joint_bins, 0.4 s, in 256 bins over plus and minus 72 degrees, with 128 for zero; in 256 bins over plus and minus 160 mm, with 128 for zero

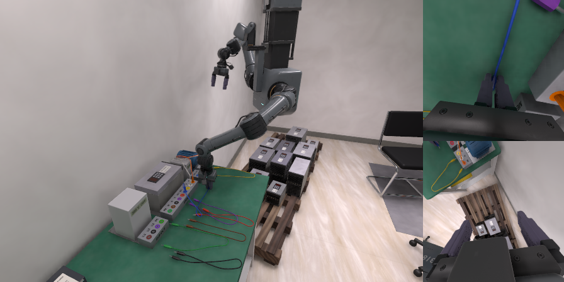R joints 0 141 47 138 -53 49 145, 312 -185 483, 18 5 -98, 61 -79 7, 94. L joints 81 46 -115 86 -56 8 12, 467 285 15, -10 -18 -98, 88 -48 0, 11. Torso joints 508. Base. Camera 605 1297 817, -14 -88 -45, -99 17 -2

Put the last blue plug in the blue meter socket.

128 128 128 128 128 128 128 255 129 129 128 129 127 128 127 1 128 128 128 128
